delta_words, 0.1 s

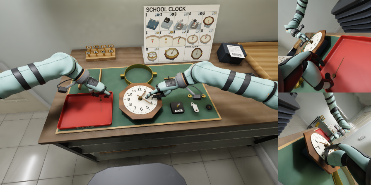R 90 463 307, -27 96 0, -96 -27 0, 0, tips 28 66 79, 24 92 102, 5 33 54. L -169 480 317, 1 100 0, -99 1 11, 13, tips 14 -21 90, 15 -58 92, 6 -36 62. Base. Head -5 46. Camera 520, 1 81 58, 100 -1 0

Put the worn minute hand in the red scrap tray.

R right 1 down 4 tipright 1t500500500i499491503m500500500 L right 23 up 38 near 3 ccw 8 close 1t500500500i500500500m500500500 B500500500
